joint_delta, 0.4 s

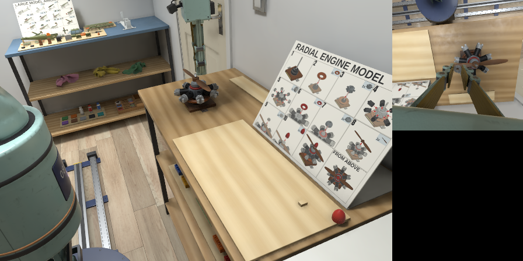R joints -18 33 120 -2 27 -147, 641 191 979, 0 -2 -100, 23 97 -2, 25. Torso joints 166. Camera 292 -753 1353, 26 80 -53, 93 -36 -9

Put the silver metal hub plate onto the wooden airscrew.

R450527470524502496499
